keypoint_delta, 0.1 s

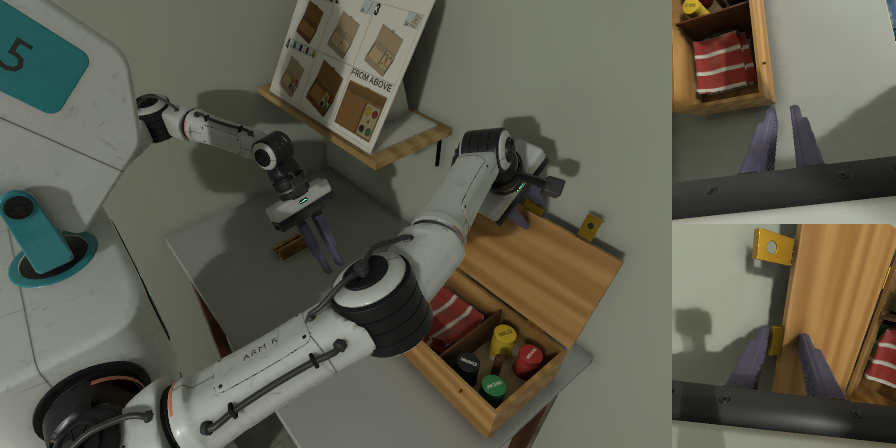R 330 531 645, 53 75 38, -61 66 -44, 40. L -44 653 652, 38 87 -31, -80 15 -58, 18. Base. Camera 818, -4 64 77, 100 5 0

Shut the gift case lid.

R499500500500500499500500499
